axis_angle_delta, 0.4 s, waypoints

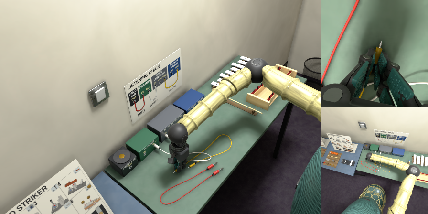R 675 94 18, 1 0 -100, 99 -13 1, 10. Camera 143 692 1133, 53 -52 -67, -75 -66 -9

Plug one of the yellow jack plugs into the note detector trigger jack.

position: 0.2 -1.8 4.1; rotation: 0.74 -0.30 -0.60 13.5; gripper: 0.0
